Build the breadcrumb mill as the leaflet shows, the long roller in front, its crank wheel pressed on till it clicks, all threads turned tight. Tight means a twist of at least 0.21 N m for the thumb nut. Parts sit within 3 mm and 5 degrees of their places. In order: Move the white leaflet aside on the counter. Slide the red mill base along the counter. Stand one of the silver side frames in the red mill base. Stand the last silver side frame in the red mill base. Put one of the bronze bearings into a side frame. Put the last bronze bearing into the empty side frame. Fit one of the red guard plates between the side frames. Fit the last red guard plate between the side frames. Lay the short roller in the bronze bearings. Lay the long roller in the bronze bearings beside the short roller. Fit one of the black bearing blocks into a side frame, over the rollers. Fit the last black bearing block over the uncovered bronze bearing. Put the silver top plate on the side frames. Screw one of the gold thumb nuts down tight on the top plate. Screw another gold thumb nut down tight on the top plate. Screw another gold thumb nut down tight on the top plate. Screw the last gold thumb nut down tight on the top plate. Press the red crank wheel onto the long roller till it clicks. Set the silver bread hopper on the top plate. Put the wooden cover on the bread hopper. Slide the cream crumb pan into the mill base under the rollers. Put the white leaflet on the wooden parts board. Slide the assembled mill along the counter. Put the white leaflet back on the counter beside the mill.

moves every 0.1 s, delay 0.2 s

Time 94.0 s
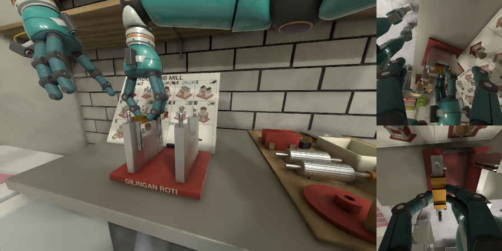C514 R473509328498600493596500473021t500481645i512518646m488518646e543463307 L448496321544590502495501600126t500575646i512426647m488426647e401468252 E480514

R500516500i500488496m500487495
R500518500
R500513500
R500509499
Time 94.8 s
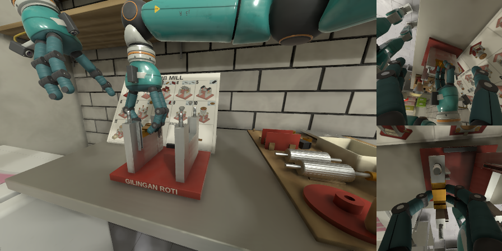C514 R473517328498600494596500473021t500481645i512518646m488518646e544467307 L448496321544590502495501600126t500575646i512426647m488426647e401468252 E480514

Rt500512496i500491497m500490496
Rt500504499i500497499m500496499
Rt500499500i500501500m500501500
Rt500498500i500502500m500502500
Rt500497500i500503500m500503500
Rt500496500i500504500m500504500
Rt500491500i500509500m500509500
hold
Ri500506500m500506500
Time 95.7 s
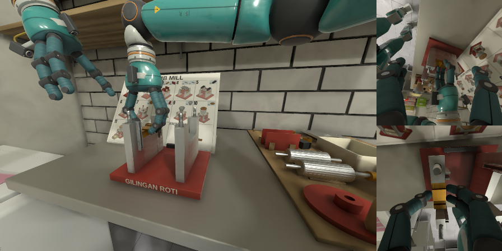C514 R473517328498600494596500472032t500475646i512524647m488524647e544467308 L448496321544590502495501600126t500575646i512426647m488426647e401469252 E480514

hold
hold
hold
R500499500
R501490500
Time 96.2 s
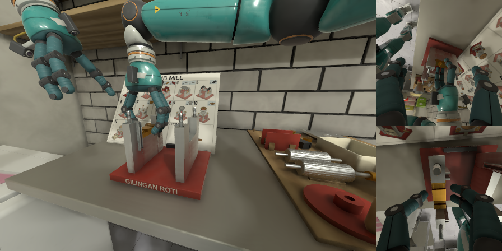C514 R473517328498600494596500472043t500469645i512530647m488529647e544467307 L448496321544590502495501600126t500575646i512426647m488426647e401468252 E480514

R505479499
R519474496
R536476493
R551483490
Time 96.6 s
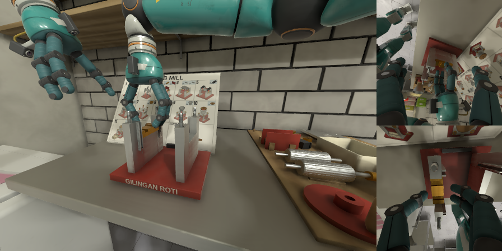C514 R476510327498600494596500473043t500469645i512530647m488530647e547463308 L448496321544590502495501600126t500575646i512426647m488426647e401468252 E480514

R559489488500500500500
R563492488
R564494489
R564497492
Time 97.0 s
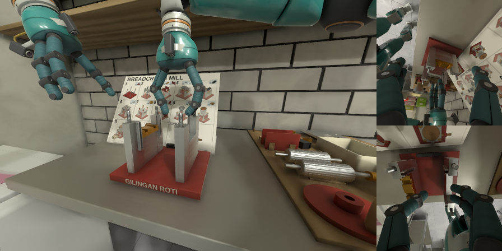C514 R500504322497600495596501472043t500469645i512530647m488530647e572461308 L448496321544590502495501600126t500575646i512426647m488426647e401468252 E480514

R564499495500501499500
R564501498e558493475
R564502500
R564503502499500500500
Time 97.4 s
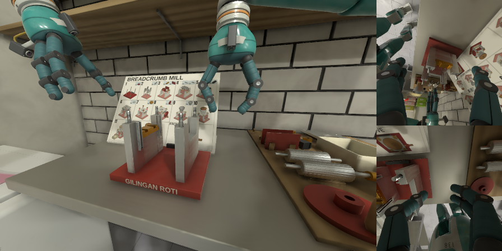C514 R527504320498600496596501472043t500469645i512530647m488530647e598459300 L448496321544590502495501600126t500575646i512426647m488426647e401468252 E480514

R564504503500500500500
R564506505
R564506506500500500500
R563507507
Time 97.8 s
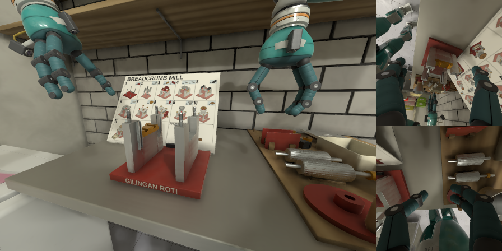C514 R559506322498600497596501472043t500469645i512530647m488530647e619456284 L448496321544590502495501600126t500575646i512426647m488426647e401468253 E480514

R563507508501501500500
R563508509
R562508509
R563509510
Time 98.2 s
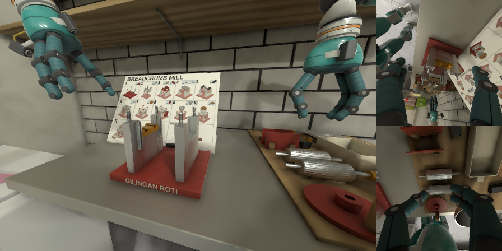C514 R586509325498600498596501471043t500469645i512530647m488530647e630451268 L448496321544590502495501600126t500575646i512426647m488426647e401468253 E480514

R563509511501500500500
R563509510
R562509510
R562509510501500500500
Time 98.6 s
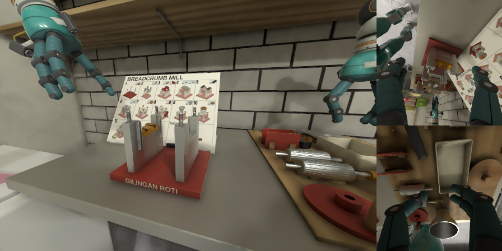C514 R610512329498600499596502471043t500469645i512530647m488530647e633447259 L448496321544590502495501600126t500575646i512426647m488426647e401468253 E480514

R562509511
R562509511501501499500
R559509510
R552508509
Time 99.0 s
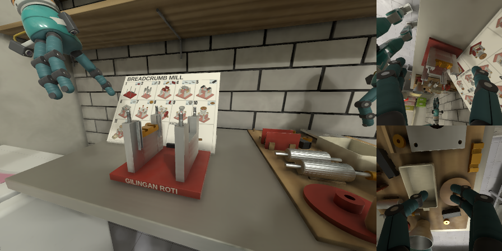C514 R637516334498600500595502470043t500469645i512530647m488530647e633449260 L448496321544590502495501600126t500575646i512426647m488426647e401468253 E480514

R543506508
R531505506501500500500
R520504504
R510502502
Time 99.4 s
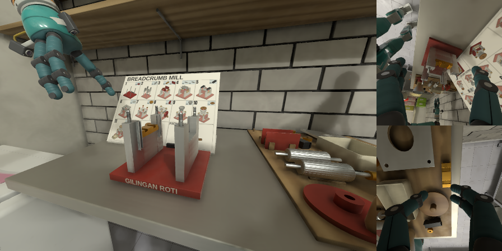C514 R657519337498600500595502470043t500469645i512530647m488530647e631456267 L448496321544590502495501600126t500575646i512426647m488426647e401468252 E480514

hold
R500500501
hold
hold
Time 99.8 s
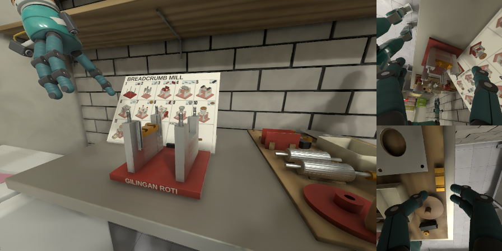C514 R659519337498600500595502470043t500469645i512530647m488530647e631457268 L448496321544590502495501600126t500575646i512426647m488426647e401468253 E480514

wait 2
R501509500501499499500
R502518501
R502526501501499499500
R501529502502499499500
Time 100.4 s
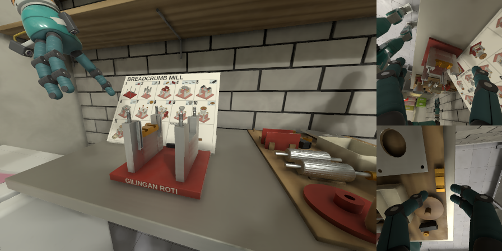C514 R659523338499600501596501471043t500469645i512530647m488530647e631458268 L448496321544590502495501600126t500575646i512426647m488426647e401468253 E480514

R501527501
R500523500
R501518499
R500513500
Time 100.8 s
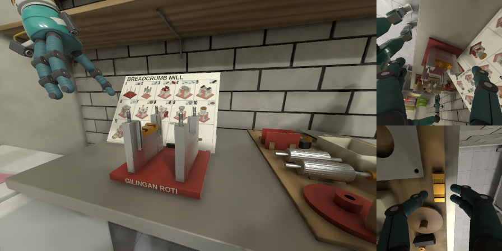C514 R660534338500600503596501472043t500469645i512530647m488530647e631461269 L448496321544590502495501600126t500575646i512426647m488426647e401468253 E480514

R500507500
hold
hold
Rt500505500i500495500m500495500
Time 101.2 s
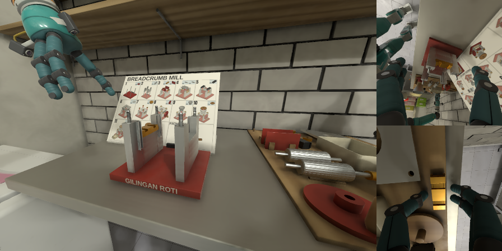C514 R660537338500600503596501472043t500469645i512530647m488530647e632463269 L448496321544590502495501600126t500575646i512426647m488426647e401468253 E480514

hold
Ri500495500m500495500
Rt500505500i500495500m500495500
Rt500505500i500495500m500495500
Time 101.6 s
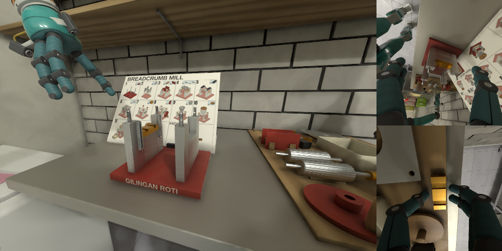C514 R659537338500600503596501472036t500472645i512525647m488525647e632463269 L448496321544590502495501600126t500575646i512426647m488426647e401468253 E480514

Rt500505500i500495500m500495500
Rt500505500i500495500m500495500
Rt500505500i500495500m500495500
Rt500505500i500494500m500495500
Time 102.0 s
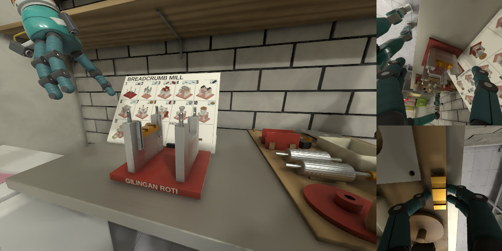C514 R659537338500600503596501472026t500476646i512520647m488520647e632463269 L448496321544590502495501600126t500575646i512426647m488426647e401468253 E480514

Rt500505500i500494500m500495500
Rt500504499i500497499m500497499
Rt500511496i500493497m500493497
Rt500517493i500489495m500488495
Rt500517493i500488495
R499497500i500487495m500487495
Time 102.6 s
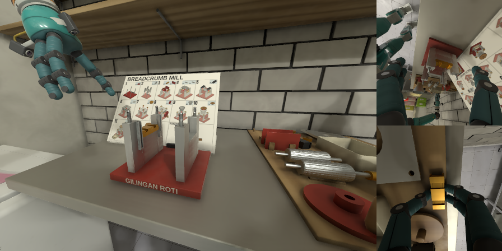C514 R660537338500600503596501472022t500478646i512517647m488517647e632462269 L448496321544590502495501600126t500575646i512426647m488426647e401468253 E480514

R498488500
R491480498
R478478492
R464480488
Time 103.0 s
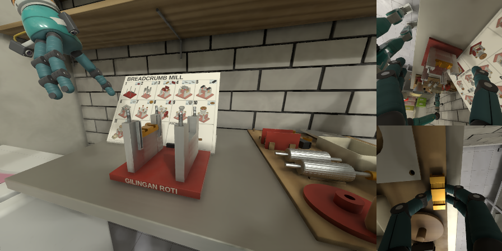C514 R658533338500600503596501472021t500479645i512517647m488517646e632460268 L448495321544590502495501600126t500575646i512426647m488426647e401468252 E480514

R455481485
R450483484
R448483484
R448483484
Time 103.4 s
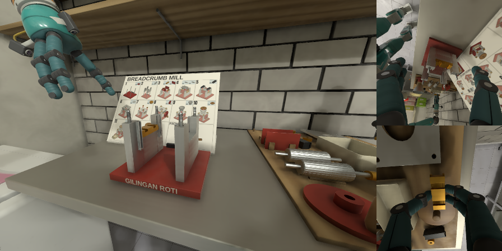C514 R643526333500600503596501472021t500479645i512517647m488517646e633448258 L448495321544590502495501600126t500575646i512426647m488426647e401468253 E480514

R447483484
R447484484
R447484485499500500500
R447485486
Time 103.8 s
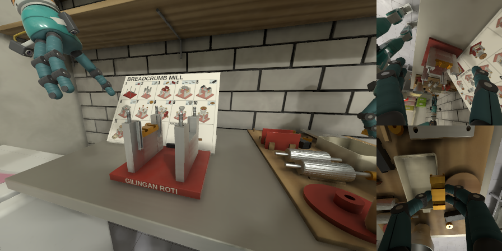C514 R620519326500600504596501472021t500479645i512517647m488517646e633442253 L448496321544590502495501600126t500575646i512426647m488426647e401468253 E480514

R445486488
R445487489
R445487491500499500500
R445488493
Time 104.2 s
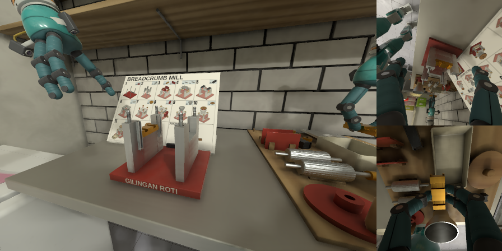C514 R596513320500600503596500472021t500479645i512517647m488517646e632443256 L448496321544590502495501600126t500575646i512426647m488426647e401468253 E480514

R444490494
R443491496e485524542
R442492497500500500500e478525546
R442493499e470523548
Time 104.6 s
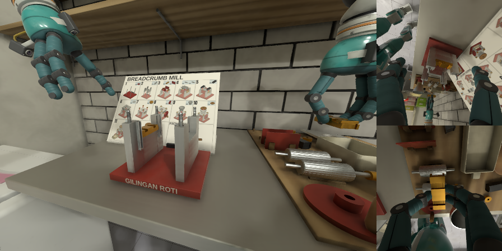C514 R569508316500600503596501472021t500479645i512517647m488517646e629454270 L448496321544590502495501600126t500575646i512426647m488426647e401468253 E480514

R443495500500500500500
R443495502
R443496503500499500500
R443497503e450504534
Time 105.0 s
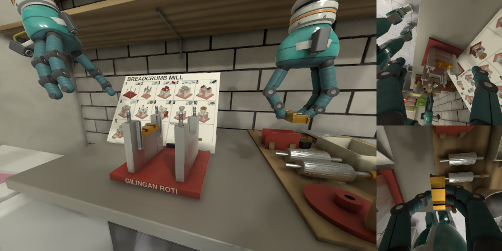C514 R545506316500600503596501472021t500479645i512517647m488517646e613463291 L448496321544590502495501600126t500575646i512426647m488426647e401468253 E480514

R442497503501500500500e449496528
R444496503e450489522
R447498503e451489518
R452497504e455492513
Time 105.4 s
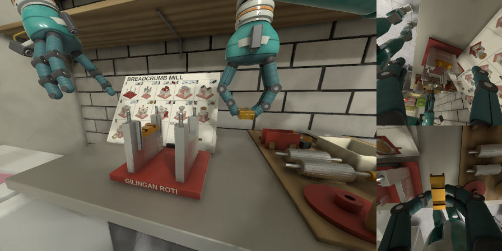C514 R520505318500600503596501473021t500479645i512517647m488517646e591462304 L448496321544590502495501600126t500575646i512426647m488426647e401468252 E480514

R459498503
R470500502
R482505501
R491505501
